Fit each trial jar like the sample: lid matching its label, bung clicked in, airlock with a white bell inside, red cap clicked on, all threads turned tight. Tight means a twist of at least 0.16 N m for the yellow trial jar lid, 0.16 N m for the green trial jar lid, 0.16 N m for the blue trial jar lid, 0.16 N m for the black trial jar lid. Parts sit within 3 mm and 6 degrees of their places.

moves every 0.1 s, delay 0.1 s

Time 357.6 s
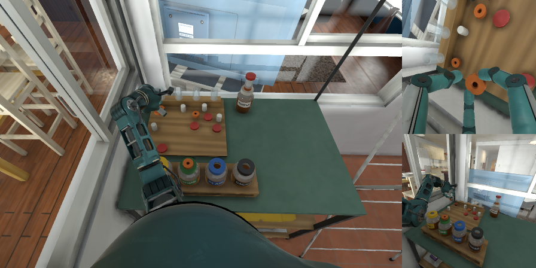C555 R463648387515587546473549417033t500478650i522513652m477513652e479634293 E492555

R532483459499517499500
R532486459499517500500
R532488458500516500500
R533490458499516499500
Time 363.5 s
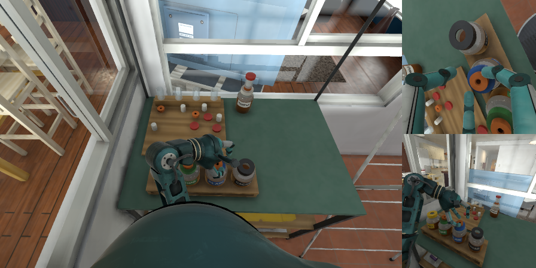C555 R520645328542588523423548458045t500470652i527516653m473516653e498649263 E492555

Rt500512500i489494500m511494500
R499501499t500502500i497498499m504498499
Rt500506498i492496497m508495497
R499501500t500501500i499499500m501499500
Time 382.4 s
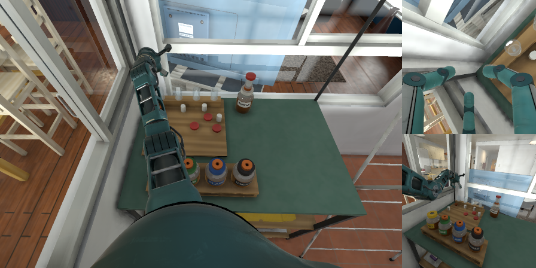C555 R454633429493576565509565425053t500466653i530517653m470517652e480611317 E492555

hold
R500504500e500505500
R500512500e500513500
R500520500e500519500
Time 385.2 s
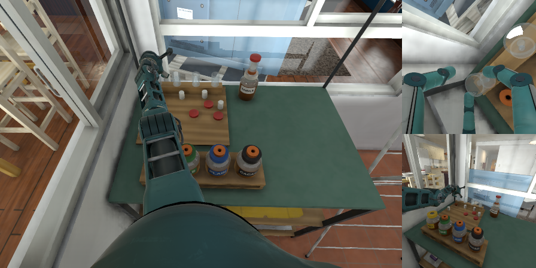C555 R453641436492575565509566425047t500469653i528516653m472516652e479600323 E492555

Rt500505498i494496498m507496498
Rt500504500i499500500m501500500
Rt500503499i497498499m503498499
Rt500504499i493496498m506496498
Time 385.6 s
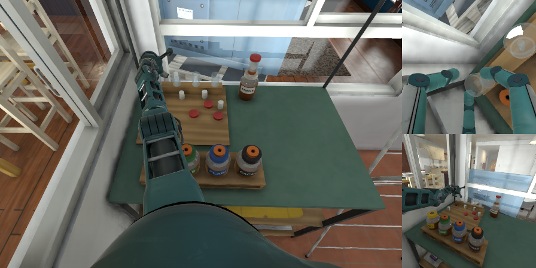C555 R453641436492575565509566425040t500474652i526515652m474515652e479600323 E492555

Rt500506498i488493496m511494496
Rt500506498m511494496
hold
Ri490494496
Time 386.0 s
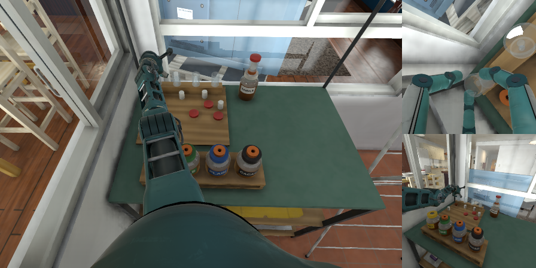C555 R453641436492575565509566425034t500480650i524514652m475514652e479600323 E492555

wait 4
R500496500e501495501
R500488500e501487501
R500479500e501481500
R501475499e501480499
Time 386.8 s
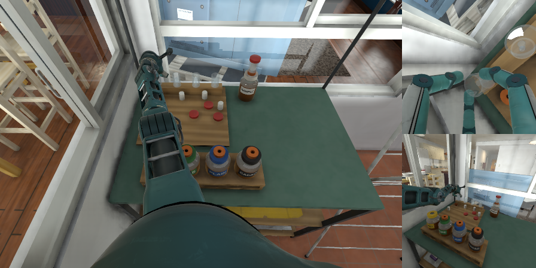C555 R453641436492575565509566425034t500480650i524514652m475514652e479598323 E492555

R501475499e501480499
R500478500e501478500
R500484500e500478501
hold
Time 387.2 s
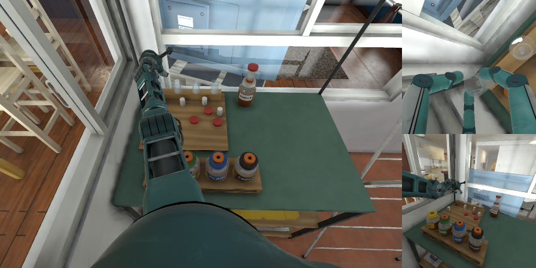C555 R453640436492575565509566425034t500480650i524514652m475514652e479599323 E492555

hold
hold
hold
hold
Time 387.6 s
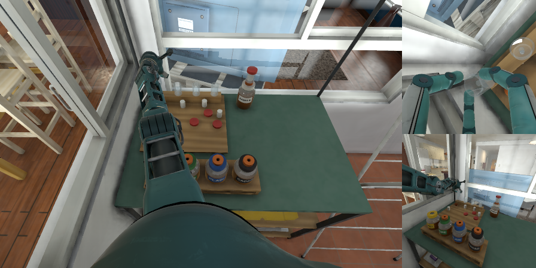C555 R453641436492575565509566425034t500480650i524514652m475514652e479600323 E492555

R500499500
hold
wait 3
R506493494500501500500
R510486487500502500500
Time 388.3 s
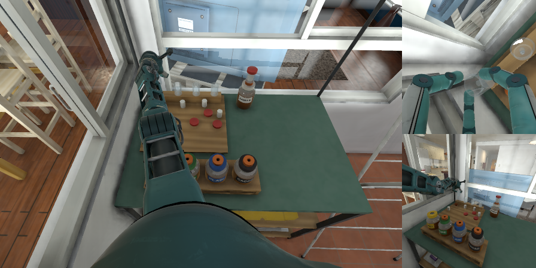C555 R453640436493575565508566425034t500480650i524514652m475514652e480603321 E492555

R512485482499503500500
R518483475500508500500
R525482466500514500500
R528483461500518500500
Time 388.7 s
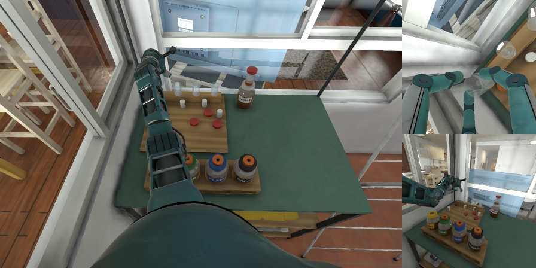C555 R461633426498576566501566424034t500480650i524514652m475514652e482618312 E492555

R530483460500519499500
R531484460499518499500
R531485460499519500500
R531486460500519499500
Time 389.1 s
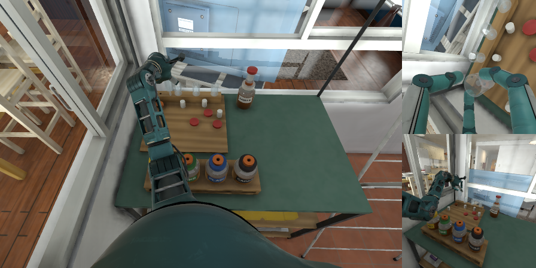C555 R474626408515576563481565427034t500480650i524514652m475514652e482627304 E492555

R531487460500519499500
R531488460499519499500
R532488460499519500500
R532488460500519500500
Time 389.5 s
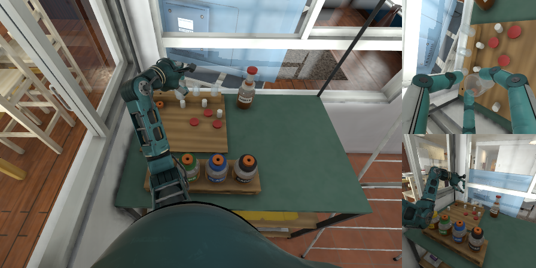C555 R489621390532576557462565434034t500480650i524514652m475514652e483631299 E492555

R532489460500519499500
R532489460499519499500
R532490460499520499500
R532490459500520499500
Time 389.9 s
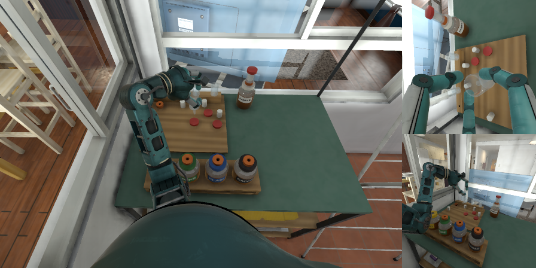C555 R503616372546576546446565447034t500480650i524514652m475514652e484634296 E492555

R532490459500519499500
R533492460500519499500
R533492460500520499500
R534492459499520499500
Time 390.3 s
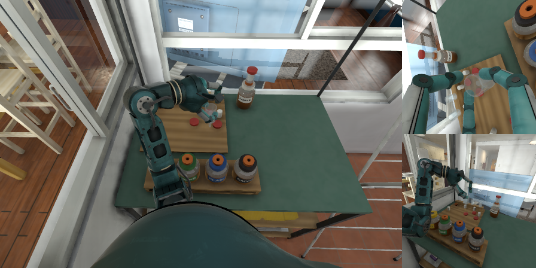C555 R517613354557576532434565464034t500480650i524514652m475514652e486635294 E492555

R534494459499519500500
R534495459500519500500
R533496461500518499500
R527499469500512499500
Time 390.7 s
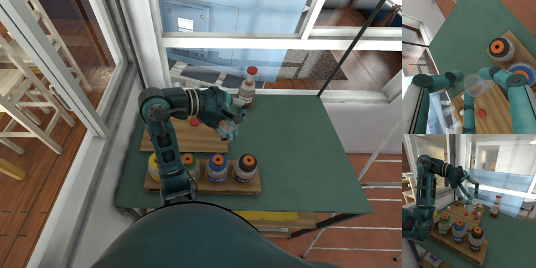C555 R532611335563576515426565482034t500480650i524514652m475514652e491637294 E492555

R519502478
R510502488499502499500
hold
hold
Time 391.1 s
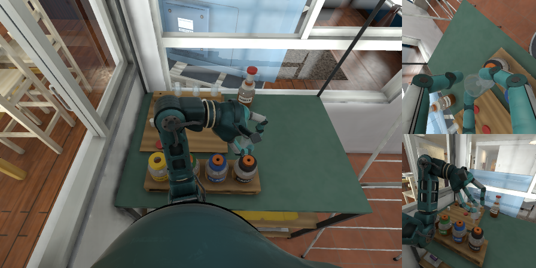C555 R539611327564576510425565488034t500480650i524514652m475514652e494639292 E492555

hold
hold
hold
hold
hold
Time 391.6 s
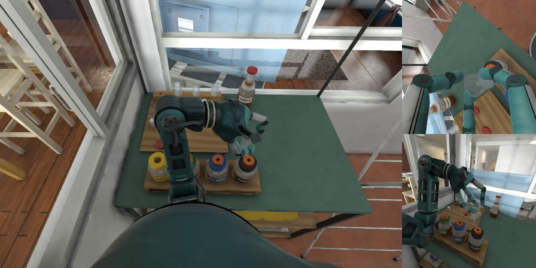C555 R539611327565576510425565488034t500480650i524514652m475514652e494639291 E492555

hold
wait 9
R508502499501500500500
R515505498502500499500
R515508498
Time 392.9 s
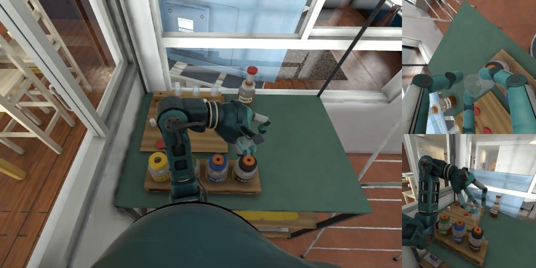C555 R543612327565575511426566489034t500480650i524514652m475514652e497640290 E492555

R510511499501500500500
R504511500
R500509500
R500508500
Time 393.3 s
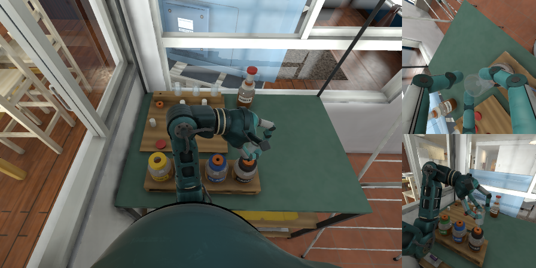C555 R545617326565575511426566489034t500480650i524514652m475514652e498642285 E492555

R500509500
R500513500
R500517500
R500519500
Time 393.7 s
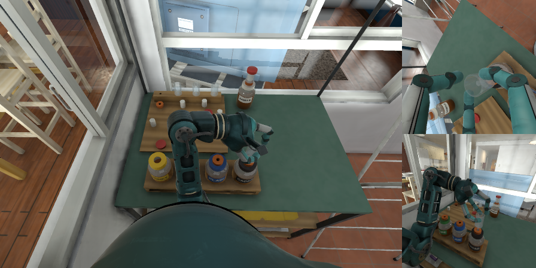C555 R545622326565575511426566489034t500480650i524514652m475514652e499645280 E492555

R500517500
R500510499
hold
hold
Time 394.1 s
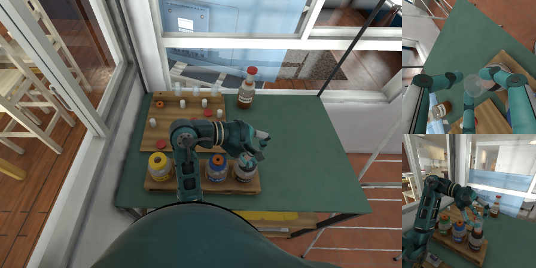C555 R545627326565575511426566489034t500480650i524514652m475514652e500646276 E492555

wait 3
R500501500t500499500i491495496m509495496
R500502500t500494501i496498498m504498498
Rt500487502i504502500m497502500
Rt500485503i507504501m494504501
Ri507504501m494504501
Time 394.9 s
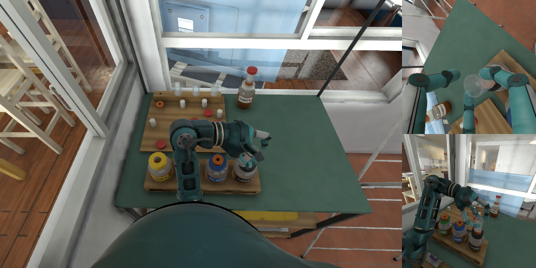C555 R545627326565575511426566489045t500469652i527515652m473516652e500646276 E492555

Rt500495501i505503501
Rm498501500
Ri501500500
R500498500
R500488501
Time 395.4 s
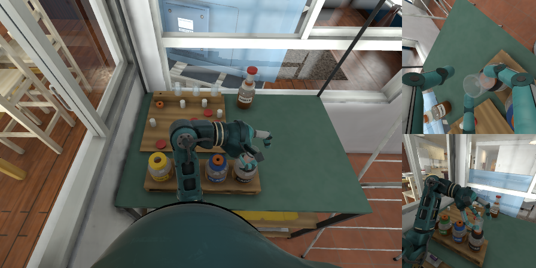C555 R545627326565575511426566489055t500464653i531518653m469518652e500646276 E492555

R499479503
R494480515500498501500
R489487529500496501500
R485497540499493502500
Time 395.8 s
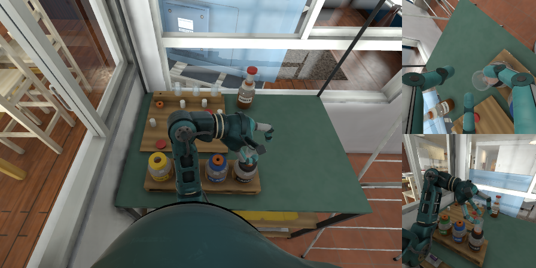C555 R543620331564576513425565488055t500464653i531518652m469518652e498642286 E492555

R482505547499491503500
R482511548499490504500
R482516547499490504500
R483519547499490504500
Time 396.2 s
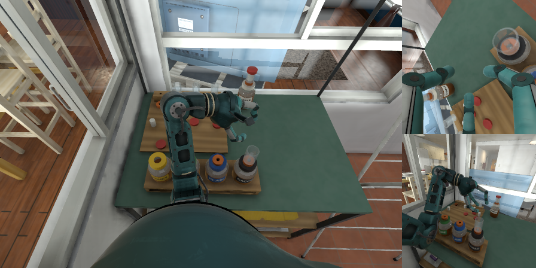C555 R536623351559579518425562477055t500464653i531518652m469518652e495637294 E492555

R484521547499490504500
R485523546499490504500
R485525545499489504500
R487527544499489504500
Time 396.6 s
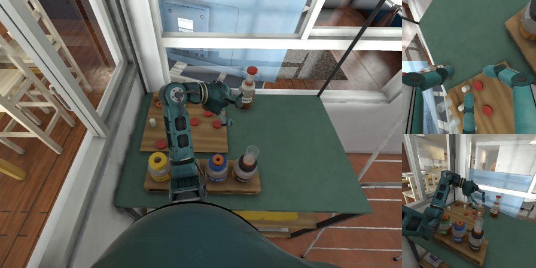C555 R528632372551582524426557464055t500464653i531518652m469518652e494633299 E492555

R488529543499490503500
R490532542499490503500
R493534540499490504500
R497538537499490504500
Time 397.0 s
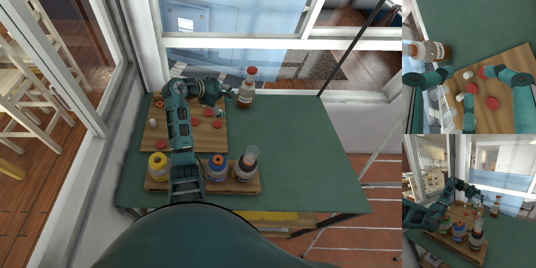C555 R523646391544585528430552452055t500464653i531518652m469518652e495628306 E492555

R501539533499490503500
R504533524499493502500
R505524514
R503513506
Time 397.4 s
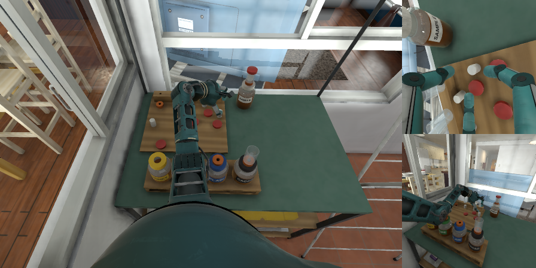C555 R523661403538588530434548443055t500464653i531518652m469518652e497624310 E492555

R501504501501499501500
hold
hold
R505510504t500503500i498499500m502499500
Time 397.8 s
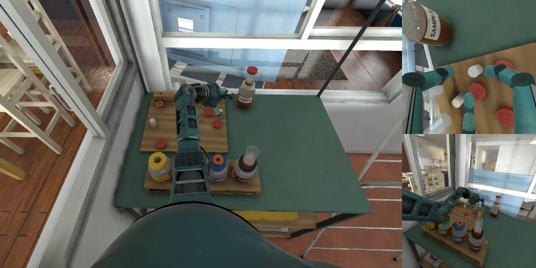C555 R524663404536588532434548443055t500464653i531518652m469518652e497624310 E492555

R508520508t500505500i496498500m504498500
R509521508t500505500
R507516506t500505500i496498500m504498500
R504509503t500504500i496498500m504498500
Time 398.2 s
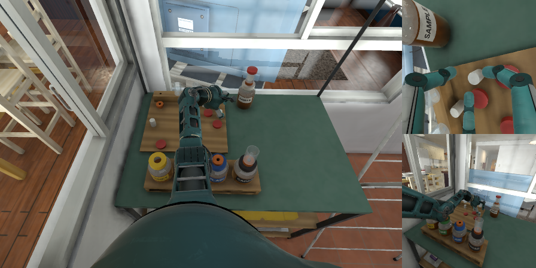C555 R527670407537588531434548443047t500469653i528516652m472516652e499620313 E492555

Ri496498500m504498500
Rt500503499i496498499m504498499
Rt500501500i499499500m501499500
Rt500502500i498499500m501499500
